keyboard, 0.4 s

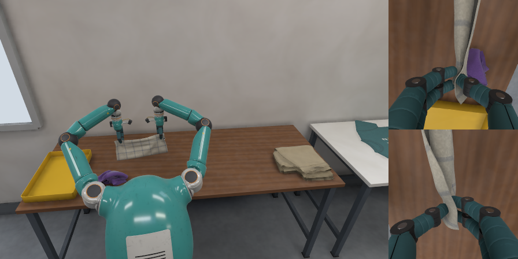R -210 848 1319, 0 100 0, -20 0 98, 0, tips 0 -15 144, 12 2 146, -12 2 146. L -446 845 1267, 0 100 0, 21 0 -98, 0, tips 0 11 144, 12 -2 146, -12 -4 146. Base. Camera 1877, 0 52 85, 100 0 0

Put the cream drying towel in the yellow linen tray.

B -6 61 3.1
